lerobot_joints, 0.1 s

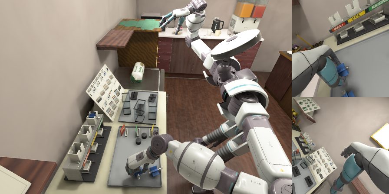R joints 131 74 -33 128 -84 92 -155, 462 -306 567, 48 -1 -88, 78 46 42, 119, tips 21 -14 152, 30 130 154, 6 130 155. L joints 120 89 -100 125 52 -64 65, 610 472 46, 0 -1 -100, -95 -32 0, 29, tips 21 -23 153, 22 -90 154, 9 -55 79. Torso joints 424. Base. Camera 535 927 867, 6 -80 -59, -100 -8 1
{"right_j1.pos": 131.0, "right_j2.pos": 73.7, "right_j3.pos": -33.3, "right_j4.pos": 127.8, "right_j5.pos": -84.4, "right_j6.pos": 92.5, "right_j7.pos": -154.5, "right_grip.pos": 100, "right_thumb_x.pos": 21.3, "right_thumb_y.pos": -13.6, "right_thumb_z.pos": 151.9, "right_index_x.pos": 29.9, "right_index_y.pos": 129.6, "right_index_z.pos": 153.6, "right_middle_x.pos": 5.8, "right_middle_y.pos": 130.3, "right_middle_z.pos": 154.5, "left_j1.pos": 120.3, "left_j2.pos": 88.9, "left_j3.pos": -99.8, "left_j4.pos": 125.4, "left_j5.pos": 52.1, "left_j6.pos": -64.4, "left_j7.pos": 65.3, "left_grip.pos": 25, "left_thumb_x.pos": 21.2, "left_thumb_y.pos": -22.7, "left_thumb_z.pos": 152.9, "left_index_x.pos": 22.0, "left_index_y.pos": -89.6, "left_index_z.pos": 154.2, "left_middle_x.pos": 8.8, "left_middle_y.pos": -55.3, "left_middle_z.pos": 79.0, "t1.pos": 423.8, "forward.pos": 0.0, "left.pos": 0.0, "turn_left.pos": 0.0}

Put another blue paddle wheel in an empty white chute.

{"right_j1.pos": 131.0, "right_j2.pos": 73.7, "right_j3.pos": -33.3, "right_j4.pos": 127.8, "right_j5.pos": -84.4, "right_j6.pos": 92.4, "right_j7.pos": -154.5, "right_grip.pos": 100, "right_thumb_x.pos": 21.2, "right_thumb_y.pos": -13.5, "right_thumb_z.pos": 151.9, "right_index_x.pos": 30.0, "right_index_y.pos": 129.5, "right_index_z.pos": 153.6, "right_middle_x.pos": 5.7, "right_middle_y.pos": 130.2, "right_middle_z.pos": 154.5, "left_j1.pos": 119.6, "left_j2.pos": 86.4, "left_j3.pos": -99.2, "left_j4.pos": 126.2, "left_j5.pos": 49.4, "left_j6.pos": -72.0, "left_j7.pos": 76.7, "left_grip.pos": 12, "left_thumb_x.pos": 22.5, "left_thumb_y.pos": -40.8, "left_thumb_z.pos": 149.9, "left_index_x.pos": 24.0, "left_index_y.pos": -73.5, "left_index_z.pos": 151.1, "left_middle_x.pos": 8.8, "left_middle_y.pos": -55.3, "left_middle_z.pos": 78.9, "t1.pos": 423.8, "forward.pos": -0.2, "left.pos": -0.1, "turn_left.pos": 0.0}
